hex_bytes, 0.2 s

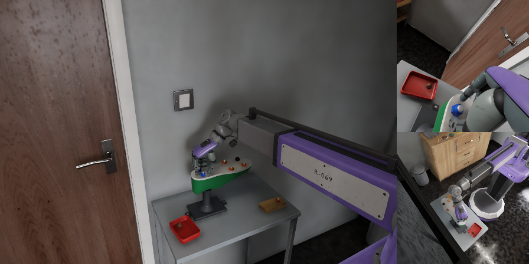R 6 545 845, 1 100 1, -98 1 -19, 14, tips 15 24 122, 15 71 123, 6 36 87, -9 32 78, -18 32 70. Base. Camera 755, -1 41 91, 100 2 0

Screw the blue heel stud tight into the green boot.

7FF7FB81B7FF7F12B9D8E800800800800800800800800800800800800800800800800800800
